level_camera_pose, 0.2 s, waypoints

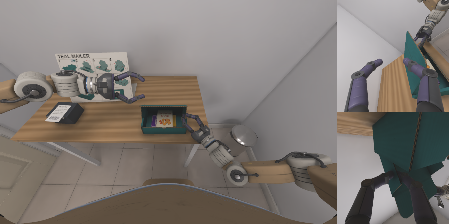R 91 463 340, -52 -2 85, -85 0 -52, 0, tips 0 -4 144, 0 8 147. L -109 293 351, 94 26 23, -2 71 -71, 48, tips 0 32 146, 0 -32 147. Base. Head 0 52. Camera 1433, 0 79 62, 100 0 0
R523616335448498585415500448000t500500500i500500500 L473573338594526523498571429048t500500500i500500500 B500500500 E500500

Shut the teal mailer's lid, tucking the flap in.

R522616335447498585415500447000t500521489i500454456 L486574337594525524500570428048
